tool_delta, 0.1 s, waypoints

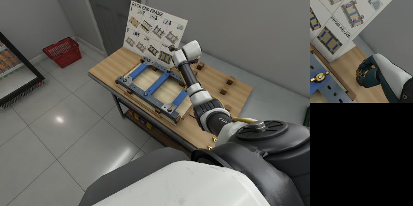R 193 608 648, 0 100 1, 37 -1 93, 8, tips 15 34 124, 23 57 125, 6 56 125, -10 42 56, -22 42 51. Base. Head -26 57. Camera 709, 0 84 54, 100 0 0

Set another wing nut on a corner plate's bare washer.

R502450473501500513492t501514495i499493498m500494497r499500500l500500501 B500500500 E500499
